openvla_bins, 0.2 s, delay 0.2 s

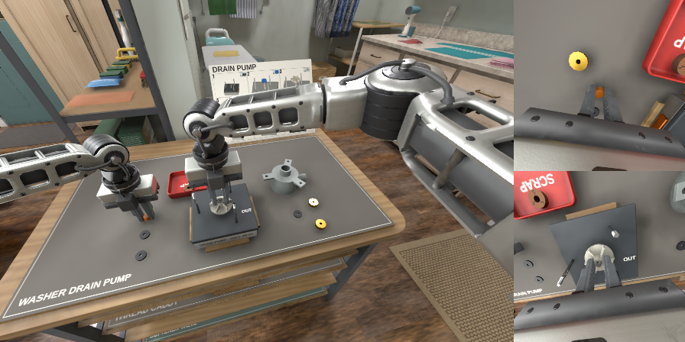R -90 67 484, 0 74 67, 97 -17 19, 17. L -296 119 528, 0 74 67, 97 -17 19, 15. Base. Camera 466, 0 -74 -67

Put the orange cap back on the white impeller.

128 128 128 128 128 128 28 128 121 122 128 128 128 0 128 128 128
